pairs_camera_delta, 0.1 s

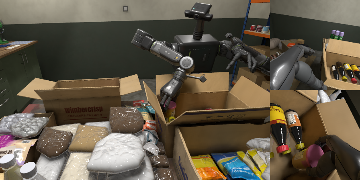R 167 82 877, -13 85 50, -68 29 -67, 60, tips 15 8 124, 24 83 125, 7 83 125, -10 40 60, -21 40 54. L 547 -116 926, -52 82 -24, -53 -9 85, 96, tips 15 12 123, 21 -106 124, 4 -106 125, -13 -107 122, -28 -104 102. Camera 577, -2 -91 -42

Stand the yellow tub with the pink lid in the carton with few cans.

R: position x=+0 y=-3 z=-2 rotation rx=+0.0 ry=+0.0 rz=+0.1 grip=-15 thumb thumb_x=+1 thumb_y=+21 thumb_z=-2 index index_x=-1 index_y=-12 index_z=-1 middle middle_x=+0 middle_y=-11 middle_z=-2 ring ring_x=+0 ring_y=+1 ring_z=-2 little little_x=+0 little_y=+0 little_z=-1 | L: position x=+0 y=+1 z=+0
